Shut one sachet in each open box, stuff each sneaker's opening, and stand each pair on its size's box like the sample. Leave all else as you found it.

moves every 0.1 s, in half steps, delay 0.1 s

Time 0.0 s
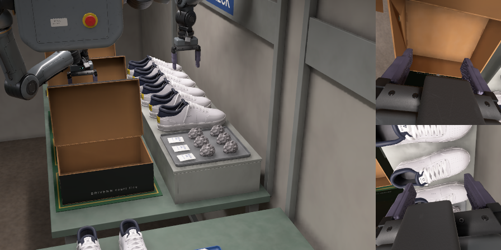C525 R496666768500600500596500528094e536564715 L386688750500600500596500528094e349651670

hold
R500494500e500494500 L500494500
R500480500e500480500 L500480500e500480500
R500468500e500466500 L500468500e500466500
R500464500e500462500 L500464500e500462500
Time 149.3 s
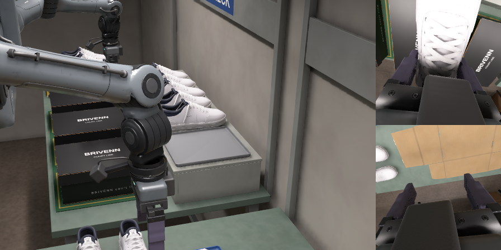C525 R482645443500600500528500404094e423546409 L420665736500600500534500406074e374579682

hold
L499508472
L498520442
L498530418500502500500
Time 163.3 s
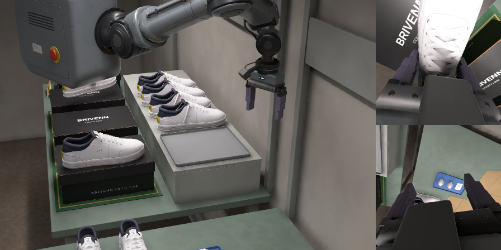C525 R556645589500600500573500431094e522546530 L379695806500600500570500428072e353590745

L511502446500516500500
L513506423500520500500
L517504411499524498500
L520504404499528498500
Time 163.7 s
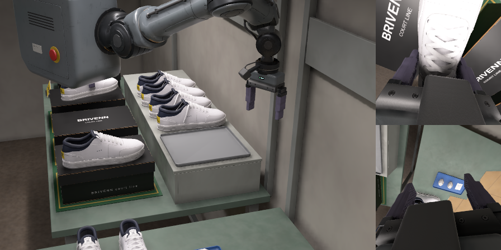C525 R556645589500600500573500431094e522546530 L382696790500600500558500419072e341589742

L517506404500528500500
L519508403500526500500
L518510406497526499500
L517516411497526499500
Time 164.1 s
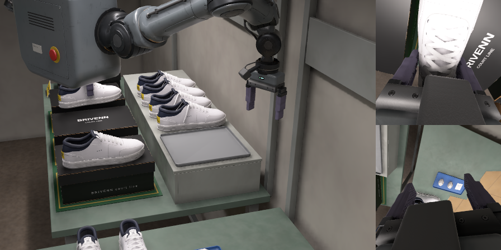C525 R556645589500600500573500431094e522546530 L386698769500600500540500408072e333588738

L514524425500522500500e496502498
L507530455500512500500
L503530486500504500522
L500522500
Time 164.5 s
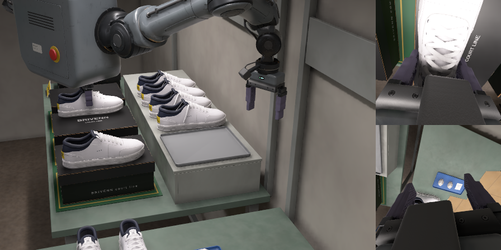C525 R556645589500600500573500431094e522546530 L388705758500600500530501405072e333590738

hold
L499500503
hold
hold
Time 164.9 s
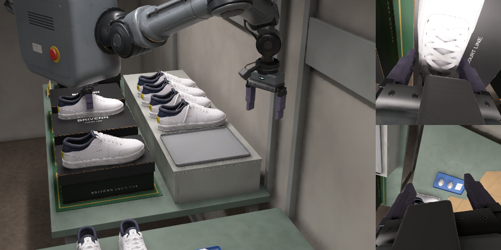C525 R556645589500600500573500431094e522546530 L388706758500600500530501405094e334590738

hold
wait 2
L500470500
L500438500
L508414502
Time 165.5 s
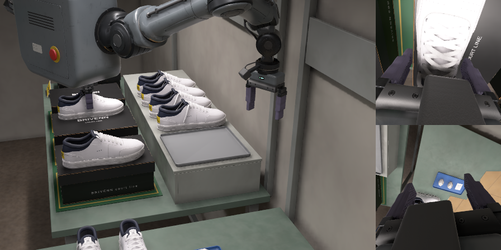C525 R556645589500600500573500431094e522546530 L388702758500600500530501405094e331588737

L519406500
L542410499
L565422499
L589446498e566480536
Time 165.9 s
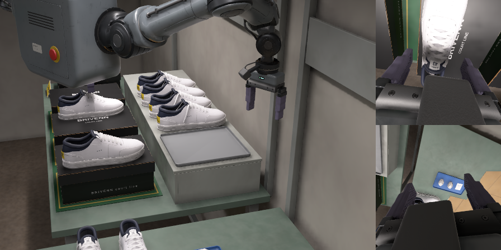C525 R556645589500600500573500431094e522546530 L394682758500600501530501405094e332584737

L600470498e585480541
L605488497
L607496496
L608500498
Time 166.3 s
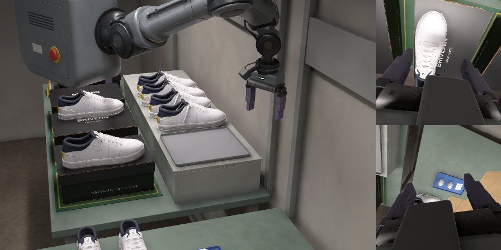C525 R556645589500600500573500431094e522546530 L416676758500600500530500405094e352582745

L608500498
L607500496e605486512
L608500498499502498500e612480500
L609498500e606490495
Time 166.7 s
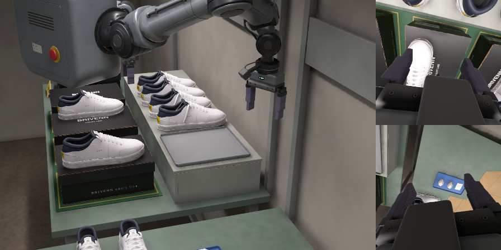C525 R556644589500600500573500431094e522546530 L440676757500600500530500405094e376580748

L605500497e602500489
L607500496
L608502498
L600510498
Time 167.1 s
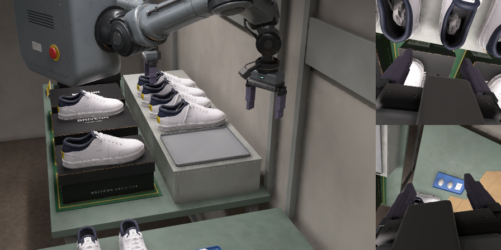C525 R557645590500600500573500431094e523545531 L464676757500600499529499404094e400581743

L593510498
L570518498
L542522499
L517518501
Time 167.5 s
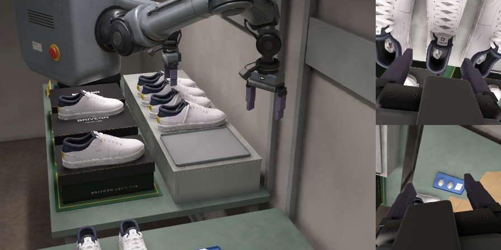C525 R556645589500600500573500431094e523545531 L482680756500600499529499404094e417585735

hold
hold
hold
L513526506500498500500
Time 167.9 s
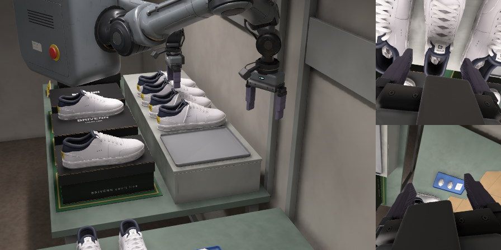C525 R556645589500600500573500431094e523545531 L483681756500600500529500404094e418586735

L526556512500496500500
L526582507500496500500
L516590506
L508576505
